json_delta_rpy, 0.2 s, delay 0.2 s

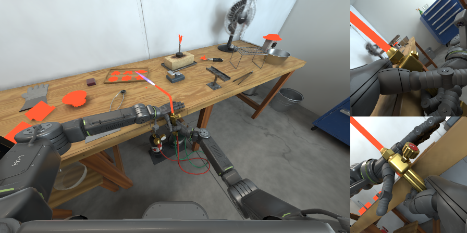R 489 54 733, -34 94 3, 94 33 10, 0, tips 20 54 91, 17 37 54, 4 34 55, -9 31 49, -18 30 46. L 556 12 751, 24 -35 -90, -54 72 -43, 81, tips 89 15 58, 23 -120 82, 4 -129 86, -15 -122 82, -33 -103 72. Base. Head 0 49. Camera 132 1 1239, 66 0 -75, 0 -100 0

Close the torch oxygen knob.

{"left": {"position": {"x": 1.0, "y": -2.5, "z": -6.9}}}
